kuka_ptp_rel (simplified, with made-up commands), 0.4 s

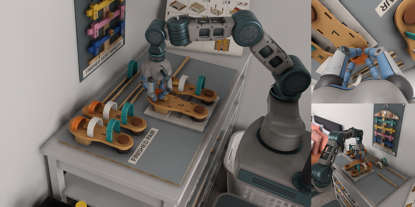R joints 77 -107 42 63 17 78 9, 526 41 87, -1 -8 -100, 100 7 -2, 19, tips 0 -17 158, 17 0 160, 0 21 158, -51 0 158. Torso joints 501. Base. Camera 37 1078 876, 34 -73 -59, -88 -47 6

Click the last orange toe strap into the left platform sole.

GRIP(0.0)
SET_thumb({thumb_x 0.0, thumb_y 24.7, thumb_z -16.3})
SET_index({index_x -38.0, index_y 0.0, index_z -31.4})
SET_middle({middle_x 0.0, middle_y -38.6, middle_z -28.1})
SET_ring({ring_x 43.9, ring_y 0.0, ring_z -18.2})
